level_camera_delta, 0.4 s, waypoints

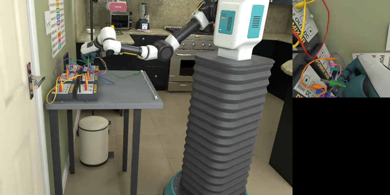R -303 328 1453, -10 76 64, -99 -5 -9, 1, tips 17 36 124, 16 60 126, 7 45 63, -10 43 56, -22 42 51. Base. Camera 1338, 2 34 94, 100 -6 0

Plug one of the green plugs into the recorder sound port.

R490537511505500501499t499505499i501494498m500500502r500499501l501499501 B500500500
